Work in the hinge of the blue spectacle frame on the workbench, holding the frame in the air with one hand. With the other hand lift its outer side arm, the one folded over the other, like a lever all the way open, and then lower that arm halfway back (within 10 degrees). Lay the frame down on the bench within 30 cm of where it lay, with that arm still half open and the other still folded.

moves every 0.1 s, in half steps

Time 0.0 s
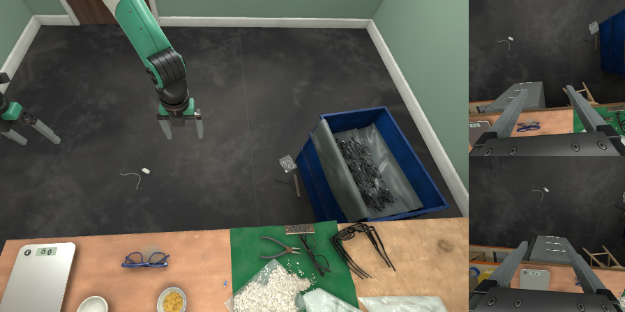C563 R369647332500600500600500506080e342542366 L470647340500600500600500506080e442543373

hold
B500505501
B500516505
B500532510
B500545514
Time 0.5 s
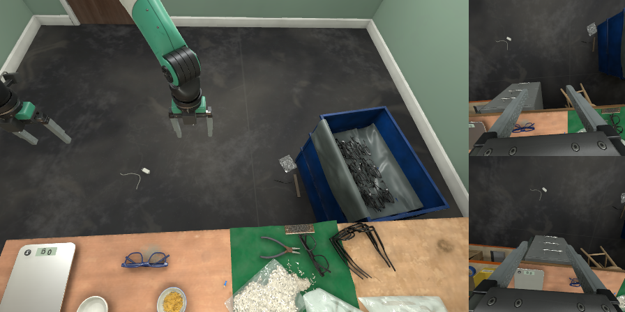C563 R380647333500600500600500508080e349543366 L480648343500600500600500508080e449543375

B501554517
B501557518
B502554517
B501546514
B501534510
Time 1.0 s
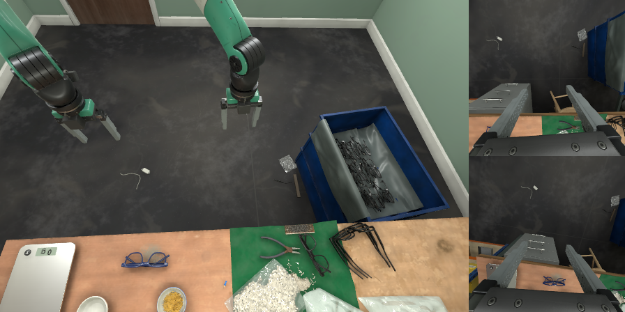C563 R413647336500600500599500514080e380542367 L513647353500600500599500514080e480543383

B501518506
B501509503
B502513505
B503528509
B505544514
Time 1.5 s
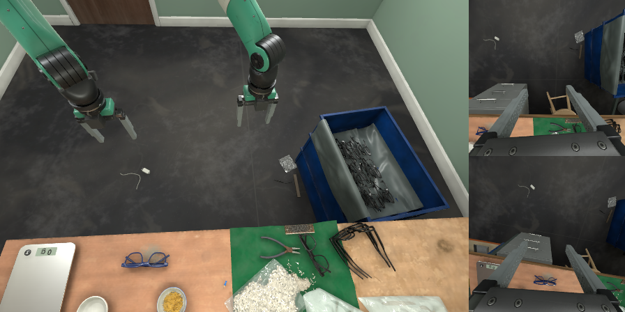C563 R422647337500600500599500516080e392543368 L522648355500600500599500516080e491543385

B506554517
B506557518
B506554517
B505546514
B504533510
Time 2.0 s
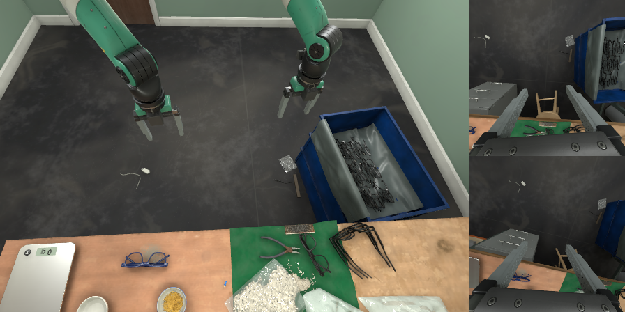C563 R458647341500600500597500523080e423542369 L557647366500600500597500523080e521543393

B502517505
B502509503
B503515505
B506530511
B509544516
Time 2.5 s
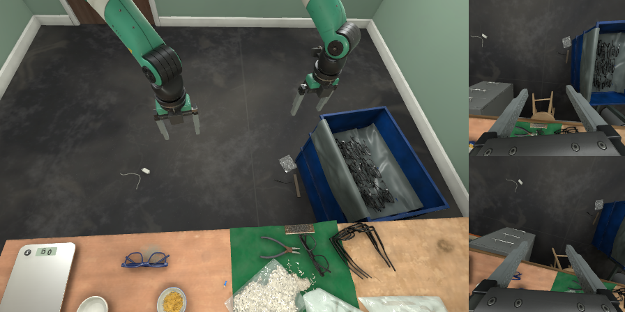C563 R468647342500600500597500525080e435543370 L566648369500600500597500525080e533543396

B511553518
B511556519
B510554518
B509546515
B507533511
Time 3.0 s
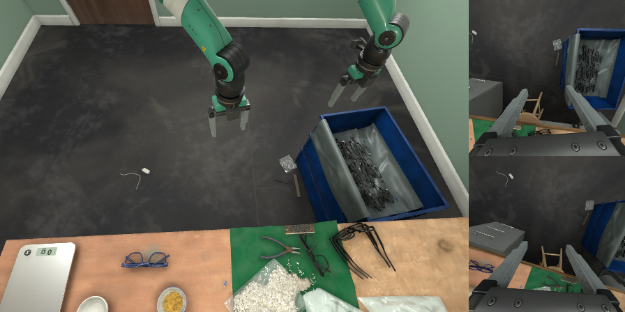C563 R505647346500600500595500531080e467542372 L600647380500600500595500531080e562543404

B503516506
hold
hold
hold
hold
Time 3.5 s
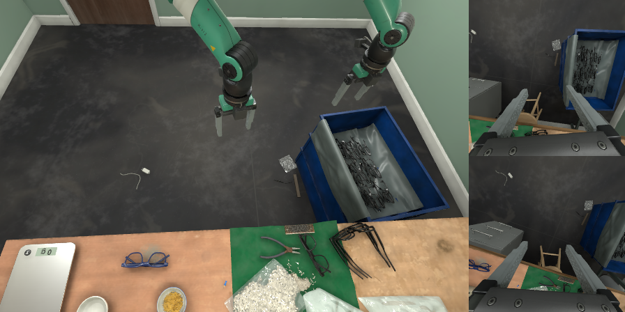C563 R507647347500600500595500532080e471542372 L602647381500600500595500532080e566543406

hold
R501498482498500498464 L501498482498502496500
R499494460494502495500 L501494460493502493500
R494490428487504491500 L500490428489504489500e471516484
R493486408483504487500e464518483 L499484410485504485500e457530487
R485480393479506488500e455528486 L489480395483506483500e447536488
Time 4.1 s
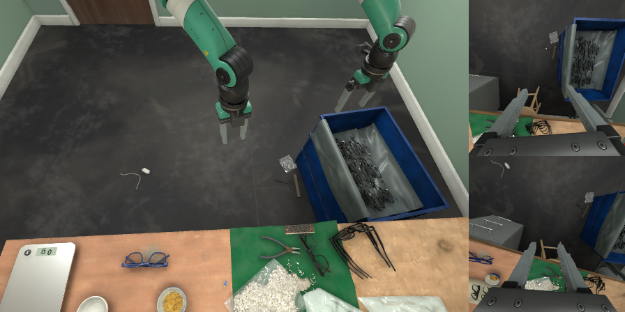C563 R506645336505600493595497530044e468544370 L602646370506600494595496530080e562545403

R477476388477506488500e451530488 L485474387481506484500e452524482
R470472384475508488500e455524486 L476470384479508484500e452522482
R462468385475506488500 L470466384477508484500
R455466389473508490500 L461464387475508486500
R449462392473508492500 L455462391475506488500
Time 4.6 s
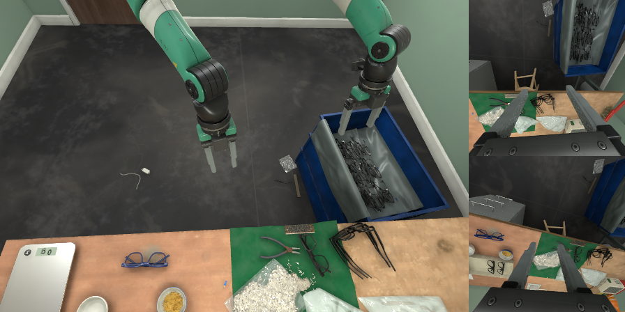C563 R499638309514596474596493526044e457549366 L597638344519596477596488526080e551550399

R442460398473508494500 L449458396475506492500
R438456401474508496500 L444456400473508492500
R432454407474508498500 L436452403473508494500
R427452412474508498500 L430450409473508494500
R421450416474510500500 L425448414474510496500
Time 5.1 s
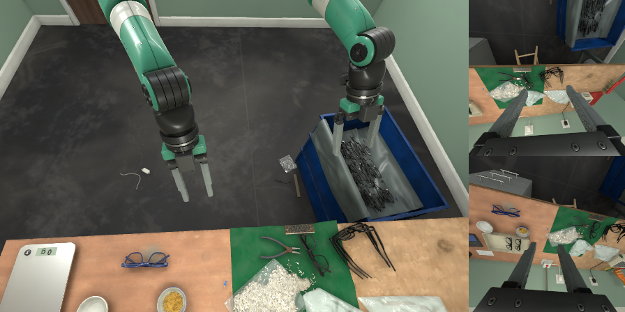C563 R484628287515588455598494521044e447553365 L583628320523588458596486523080e541554397

R417448422474510502500 L421448420474510498500
R414446429474510502500 L418446426474510500500
R410444435474510504500 L414442431474510500500
R405442442474510506500 L409442437474510502500
R403440448474512506500 L407440443474510504500
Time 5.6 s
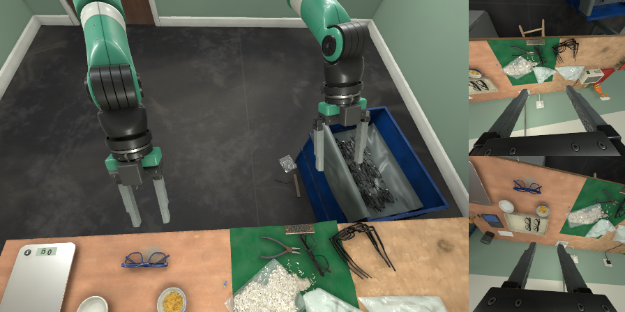C563 R464615270509577437599500514044e438556365 L564615303520577439598490518080e532557398

R402438454474512506500 L404438450474510506500
R402440460475512508500 L402436456474510506500
R415448469479510508500 L401436462474512506500
R434460479485508507500 L399436468475512508500
R459474487490506505500 L398434474475512508500
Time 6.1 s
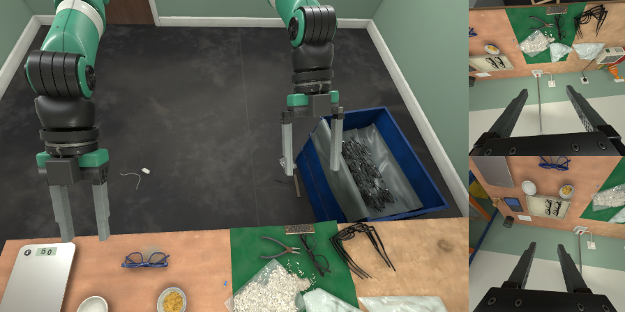C563 R443602261500565424600507506044e432559368 L541600293511564423599497512080e525560400

R479486494 L396432480477512510500
L397432486477512512500
L401434492479512512500
L417446497481512510500
L438458499487510507500
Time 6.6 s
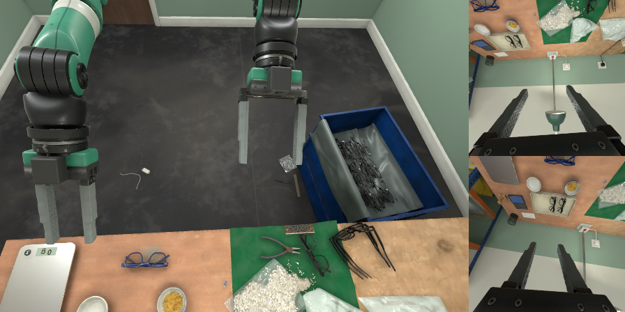C563 R441601260498564423600508504044e431559368 L518585290499550413600507502080e518562404

L464476499492506505500
hold
L496498500
hold
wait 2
R500504500 L500504500
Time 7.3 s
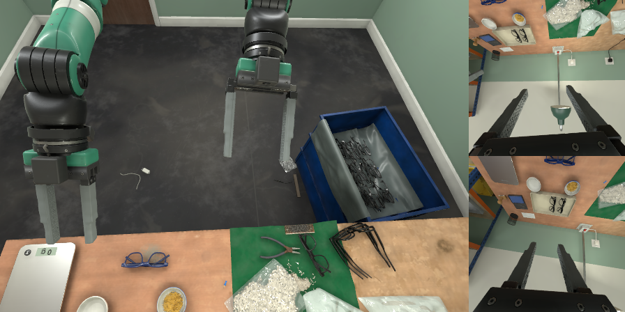C563 R441601261498564423600508504044e431559368 L513582290496547412600509500080e517563405

R500510500e500510500 L500510500e500510502
R500518500e500518500 L500518500e500518502
R500526500e500528500 L500526500e500528500
R500532500e500534500 L500532500e500534500
R500542500e500542500 L500542500e500542500
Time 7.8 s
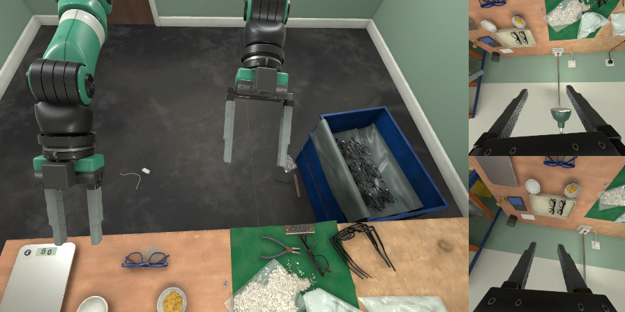C563 R441606260498564423600508504044e431564368 L513587290496547412600509500080e517567405

R500548500e500548500 L500550500e500548502
R500556500e500550500 L500556500e500550502
R500560500e500550500 L500560500e500550502
R500558500e500548500 L500558500e500550502
R500552500e500548500 L500552500e500550502
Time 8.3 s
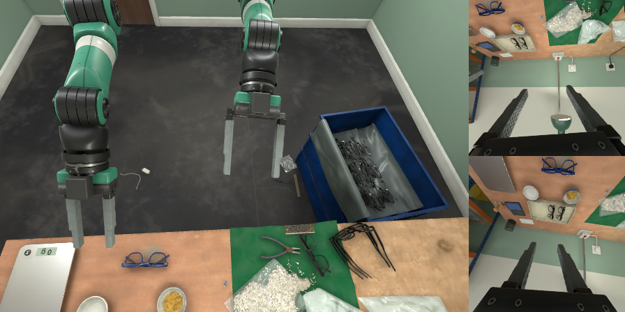C563 R441619261498564423600508504044e431575368 L513600290496547412600509500080e517578405

R500548500e500550500 L500548500e500550502
R500548500e500550502 L500546500e500550500
R500548500e500550500 L500548500e500550500
R500550500e500550500 L500550500e500550502
R500550500e500550500 L500552500e500550502
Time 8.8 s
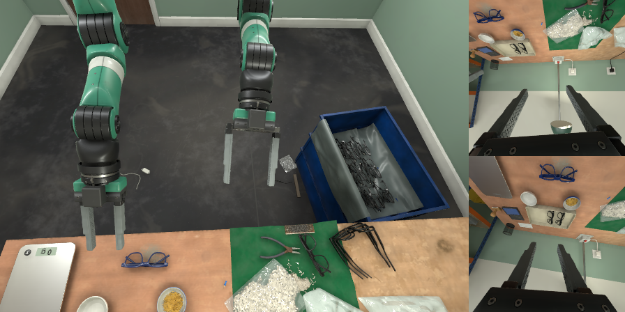C563 R441631260498564423600508504044e431587368 L513612290496547412600509500080e517590405

R500548500e500550500 L500550500e500550502
R500550500e500550500 L500550500e500550500
R500548500e500550500 L500548500e500550500
R500552500e500550500 L500550500e500550500
R500548500e500550500 L500548500e500550500
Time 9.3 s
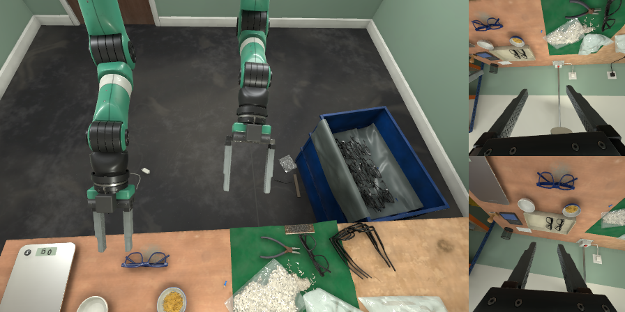C563 R441643260498564423600508504044e431598368 L513624290496547412600509500080e517602405

R500552500e500550500 L500550500e500550502
R500548500e500550500 L500548500e500550500
R500550500e500550500 L500550500e500550502
R500548500e500550500 L500548500e500550500
R500550500e500550500 L500550500e500550500
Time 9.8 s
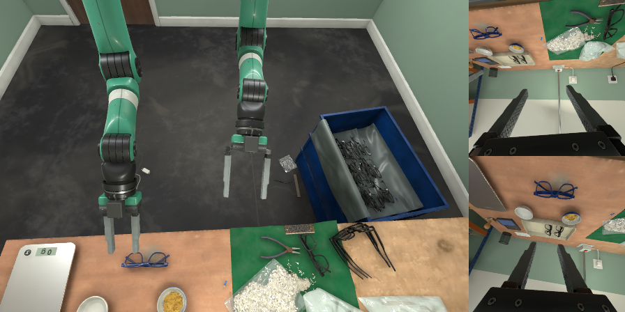C563 R441654260498564423600508504044e431610368 L513635290496547412600509500080e517613405

R500550500e500550500 L500550500e500550500
R500550500e500550500 L500552500e500550502
R500550500e500550500 L500550500e500550502
R500550500e500550500 L500550500e500550500
R500548500e500550500 L500548500e500550500
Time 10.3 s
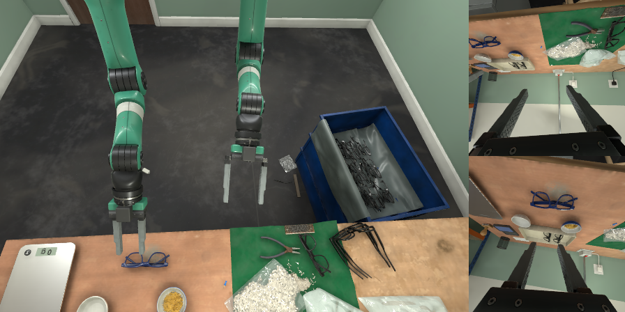C563 R441666260498564423600508504044e431622368 L513647290496547412600509500080e517625405

R500548500e500550500 L500548500e500550500
R500548500e500550500 L500548500e500550500
R500550500e500550500 L500550500e500550500
R500550500e500550500 L500550500e500550500
R500550500e500550500 L500550500e500550500
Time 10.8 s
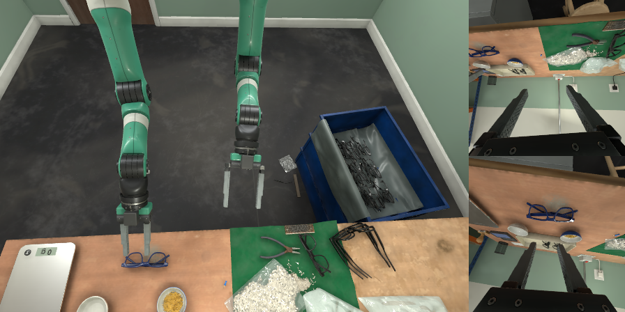C563 R441677260498564423600508504044e431633368 L513658290496547412600509500080e517637405

R500548500e500550500 L500548500e500550500
R500544500e500550502 L500544500e500550500
R500538500e500550502 L500538500e500548498
R500530500e500540500 L502528500e500538500
R500522500e500526500 L502520500e500526500
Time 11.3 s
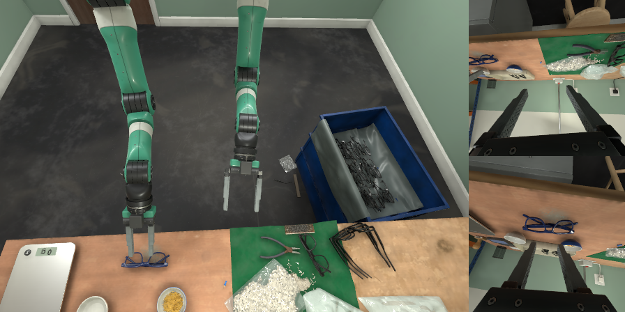C563 R441686261498564423600508504044e431645368 L513667290496547412600509500080e517648405

R500512500 L500512500
hold
hold
hold
R500510498504500502500
R500520498510502501500
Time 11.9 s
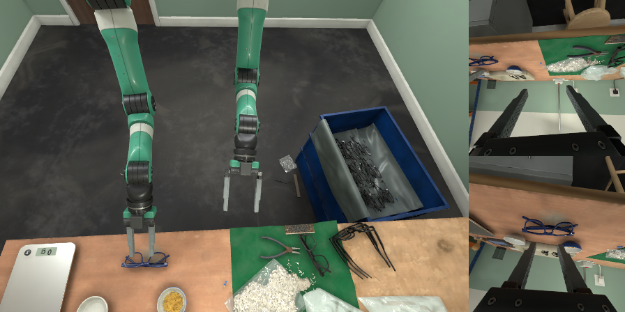C563 R441688261498564423600508504044e431646368 L513668290496547412600509500080e517649405

R502534494516502503500
R501544492520504502500
R499546492520504502500
R499538490516504503500
R499530488510502501500
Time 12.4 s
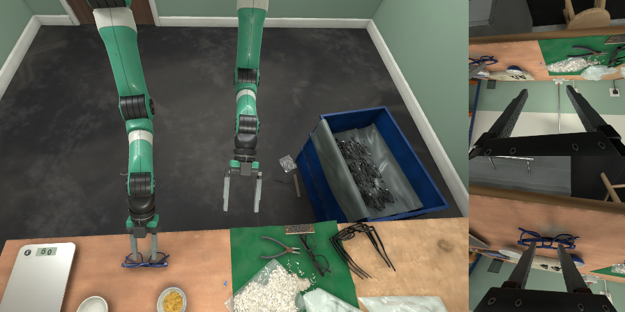C563 R441697259494574433599510502044e433639359 L513668290496547412600509500080e517649405

R499524486
R499516488
R497510492
R500506496
hold
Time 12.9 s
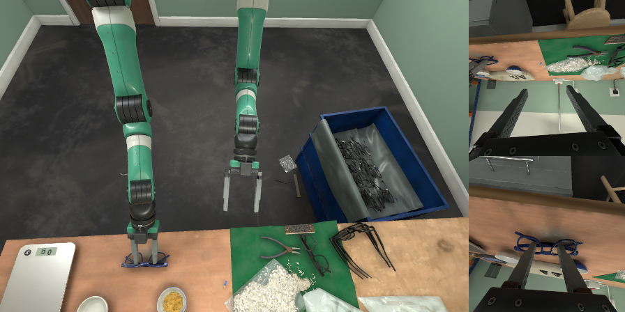C563 R441700256494575435599510502044e434634354 L513668290496547412600509500080e517649405

hold
hold
R500500500500500500492
hold
hold
R500500500500500500492
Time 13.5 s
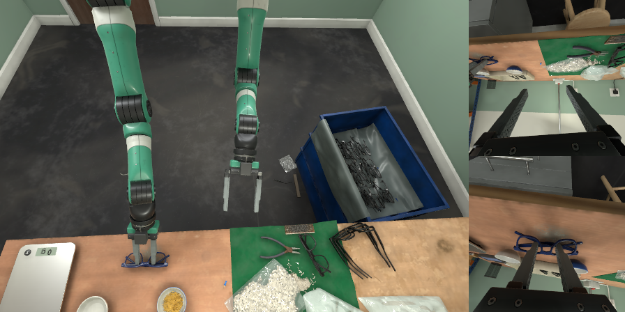C563 R441700256494575434599510502036e434634353 L513668290496547412600509500080e517649405

hold
R500502500500500500492
hold
hold
R498500500 L502500500498500500460
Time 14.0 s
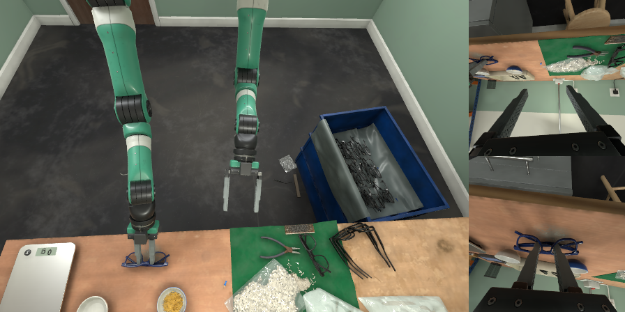C563 R441700256494575434600510503028e434634353 L513668290496547412600509500080e517649405

R500494500500500502492 L502500500498500500460
R500484498500500500500 L500502500500500500460
R508474495500500496500 L498500500500500500460
R515466493499500490500 L498500498500500500460
R531462491498502480500 L500500500500500500468
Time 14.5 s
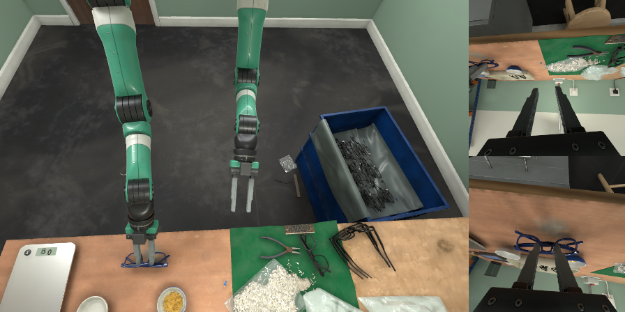C563 R442695255497575434600506502028e434635354 L513669290496546411600509500027e517649405

R543460490498502472500
R555464489499504464500
R561468491501502460500
R566468493501502458500
R566468497501502458500
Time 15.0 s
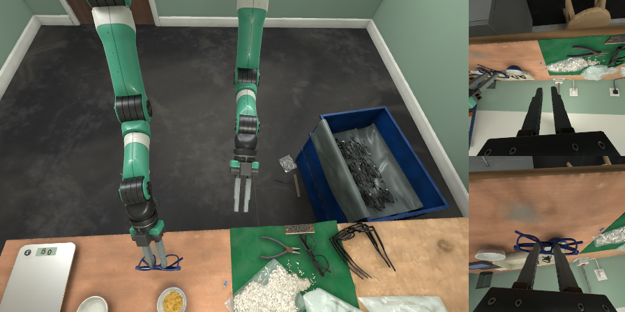C563 R456687253517573434597477500028e434634354 L513669290496546411600509500017e517649405

R566470501503502458500 L500500500
R564470503504502455500
R562470503506500455500
R563470505507500457500
R561470509509500457500
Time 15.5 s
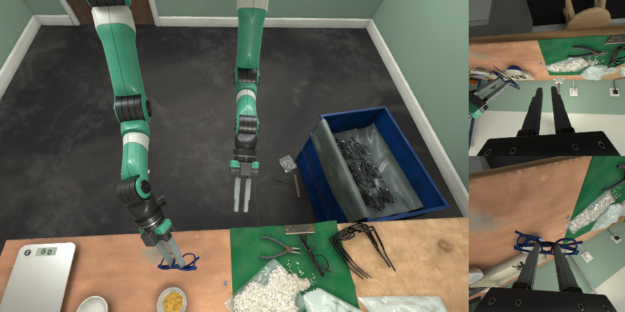C563 R471680254540566437584445496028e434634353 L513668290496546411600509500017e517649405

R559470511511500457500
R555470514511500459500
R553470514513500459500
R551472514513500459500
R549474516515500459500
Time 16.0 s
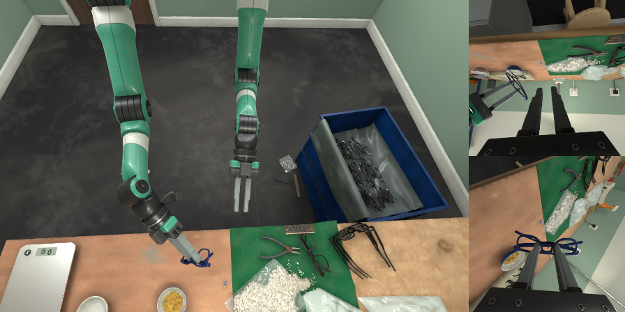C563 R482674257559557442564424490028e434633352 L513669290496546411600509500017e517649405

R545474516517500460500 L498502496502500502500
R541476517519500460500 L493504493504500502500
R538476517519500460500 L485508485506500500500
R536478517519500462500 L476510480510502499500
R532480517519502462500 L466516473514502499500
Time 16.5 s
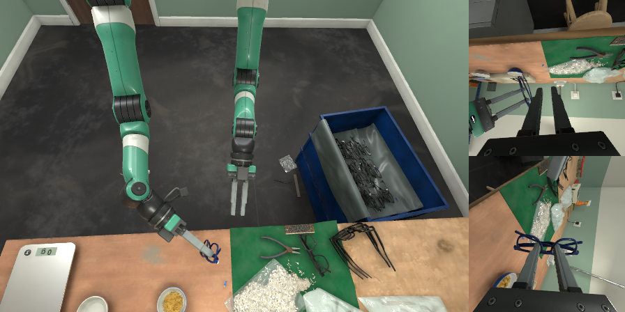C563 R493668261575542449534409476028e434632351 L510670287495550414600509499017e517647402

R529482516521502464500 L459516467518502501500
R523484512519502466500 L457514469518502499500
R519486510518502470500 L462512475516502499500
R513490509514502477500 L470508482512500499500
R509494507511502485500 L479506488510500499500
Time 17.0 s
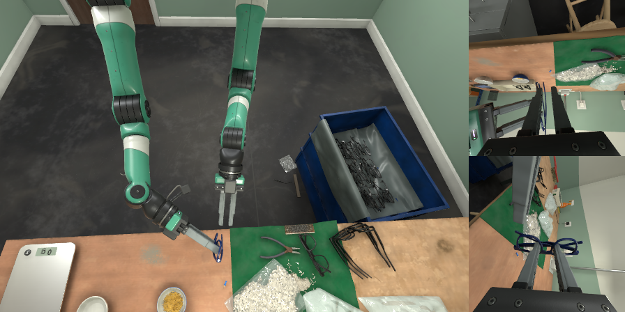C563 R498665264583530453512408462028e434631351 L502673281495560421600508500017e513640391

R504496504505500492500 L488502495
hold
hold
L500500500
hold
L500502498
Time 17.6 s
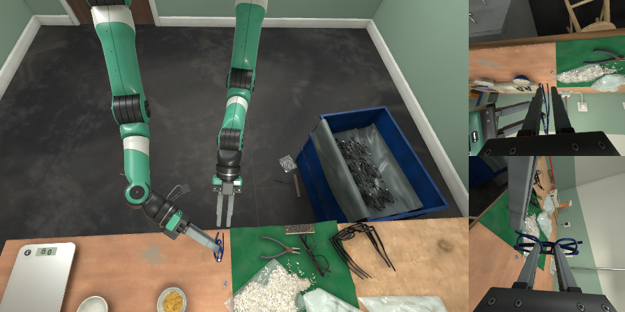C563 R498665264584529453510409461028e434631350 L501673281495562422600508500017e512638389

L502508496
L503516492
L505524486502502500500
L505528482
L504526480
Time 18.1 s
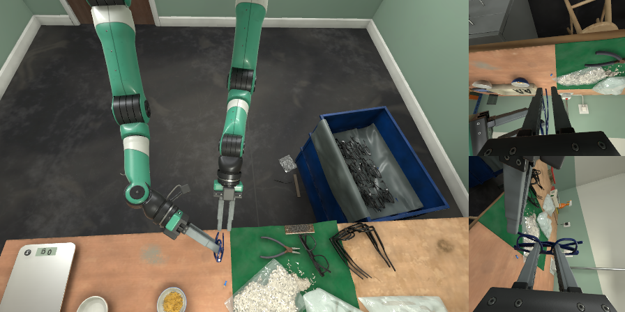C563 R498665264584529453510409461028e434631350 L501678278494563422600508499017e512636387

L503520482
L503514486500500496500
L507508487499502492500
L517502487497506484500
L527496486496510476490
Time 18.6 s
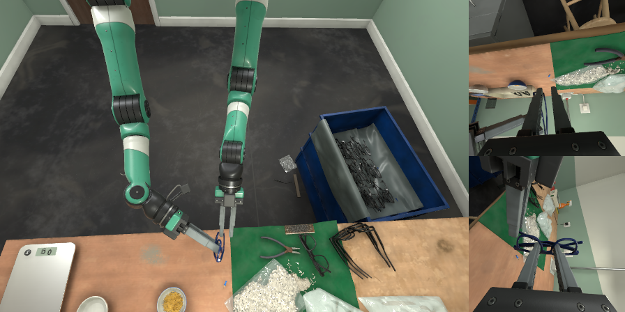C563 R498665264584529453510409461028e434631350 L503681274496562422600501496017e512632383

L535492485496514470500
L537490483495514466500
L541488483495516464500
L545486484495516460500
L547482486495516460500
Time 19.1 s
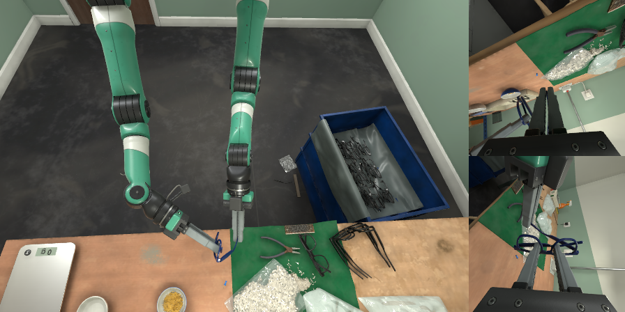C563 R498665264584529453510409461028e434631350 L513678270504559419595473485003e514629380

L545480486493516458500
L543478484493516458500
L541476485493516460500
L539472483495516460500
L539470483495516460500
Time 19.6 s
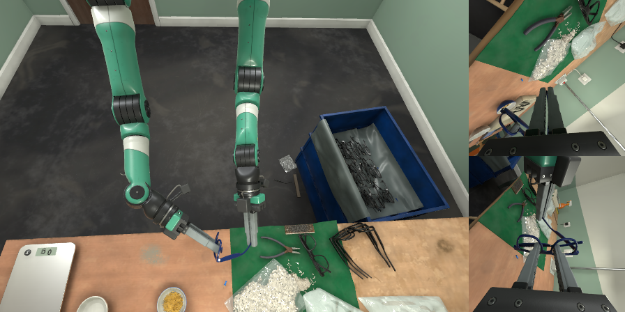C563 R498665264584529453510409461028e434631350 L523672267511552416578443475003e517628379

L535466481495516458500
L532464479493518458500
L528462480493518460500
L526462480493516460500
L522460480495516460500
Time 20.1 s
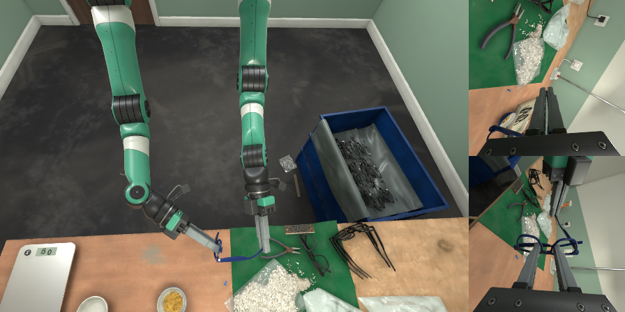C563 R498665264584529453510409461028e434631350 L530664262515544411552420469003e519626377

L518460480495516462500
L515460483495514464500
L511466485495512468500
L507472487496510476500
L503480490497508484500
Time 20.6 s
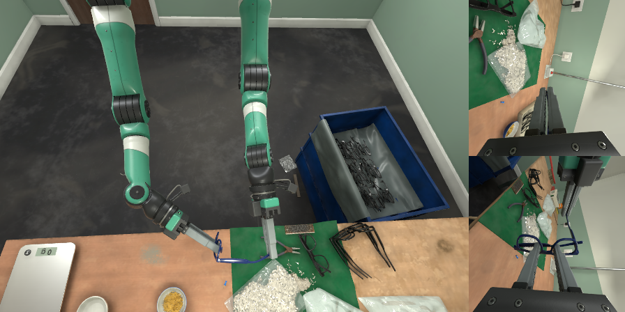C563 R498665264584529453510409461028e434631350 L532656258515537408527409468003e520623375

L502490496497504492500
hold
hold
hold
L500504502500496504500
L498512506501494510500
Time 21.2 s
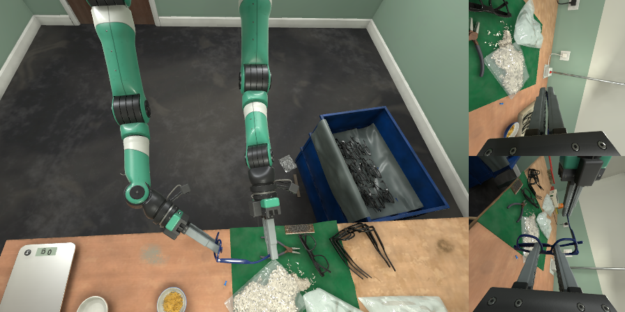C563 R498665264584528453509409461028e434631350 L532655258515536408525409468004e521623375

L495524512504490520500
L491532517504488530500
L488538519505486536500
L484540519505484538500
L480540520505484538500
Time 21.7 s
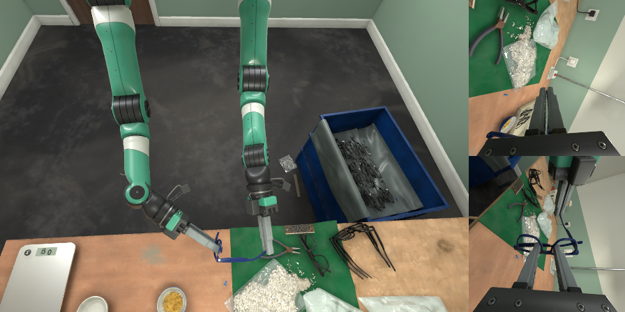C563 R498665264584529454510409461028e434631350 L530662262515542411548418469003e519626377

L477536518505484536500
L475536518505484536500
L473534518507486536500
L471532516507486536500
L471528514505486536500
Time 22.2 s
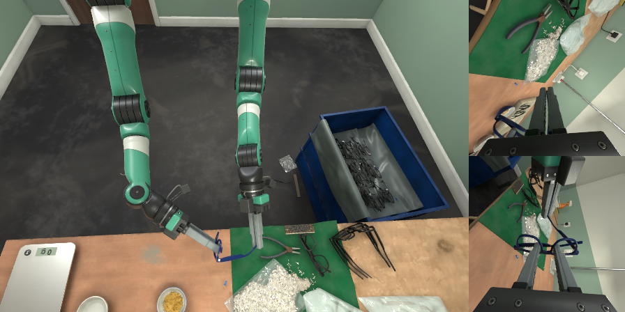C563 R498665264584529453510409461028e434631350 L525670266513550414571435473003e517628379

L475522512504488528500
L483516509504492520500
L490508505501496512500
hold
hold
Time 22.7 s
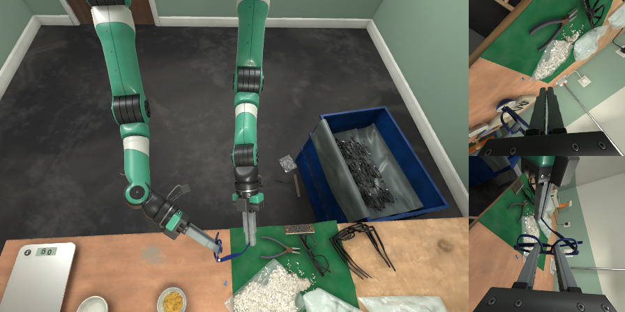C563 R498665264584529453510409461028e434631350 L521674268510554416583450478003e516629380

hold
L500500500500500500517
hold
hold
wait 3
L500498502
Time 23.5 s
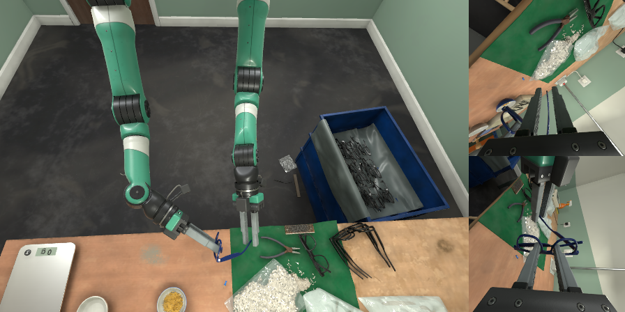C563 R498665264584529453510409461028e434631350 L521674268510554416583450478020e516629380

L500496504
L501492514
L504484526
R496502500504502500500 L517478541498500498500
R490508499508506497500 L539474555496500498500
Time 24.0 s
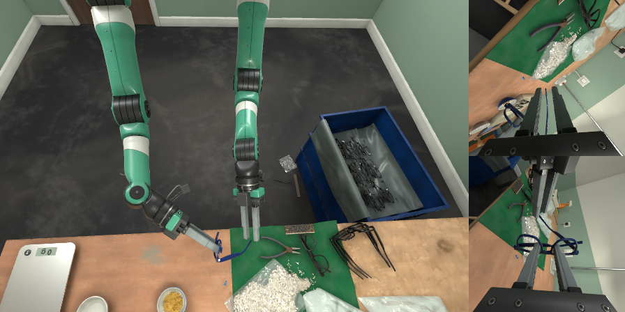C563 R498665264584529453510409460028e434631350 L522671272510553416583449478020e517635385

R482516495516512495500 L553474562494500498500
R471526494525516492500 L557472564492500501500
R463530493531520491500 L549476554494500498500
R459532493533524489500 L531484538496500498500
R459532493533526489500 L516492521
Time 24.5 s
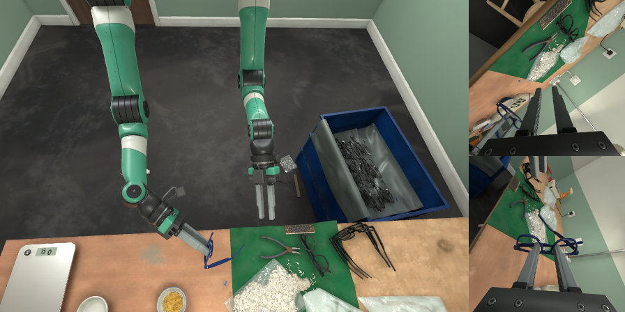C563 R491670263579534449498418442028e432633352 L532665285510549414583448480020e521645398

R457532493533526487500 L507496507498500500500
R457532493533526487500
R457532493533526485500
R457530495531526485500
R455530496531528485500
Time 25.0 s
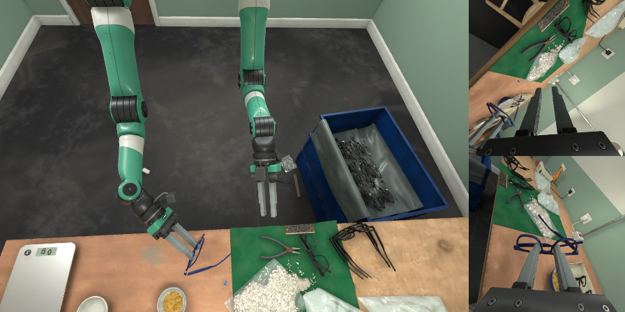C563 R481678262572540443476438426028e429636355 L533665286510549413583448480020e522646399

R456528498531528485500
R456528498531528485500
R456528500529530484500
R456528500527530484500
R456528500527530484500
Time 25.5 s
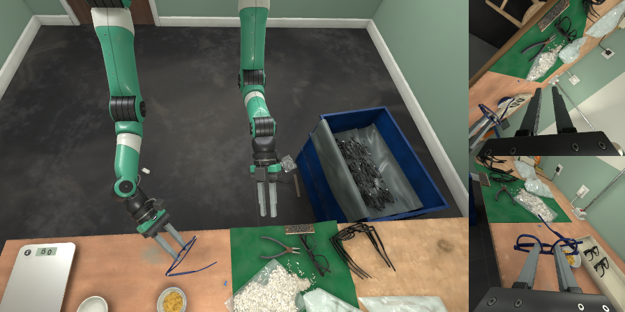C563 R471684261563546438451461422028e427639358 L533665286510549413583448480020e522646399

R456526500527530482500
R454526500525530482500
R454526502525532482500
R456524504523532482500
R456522504523532482500
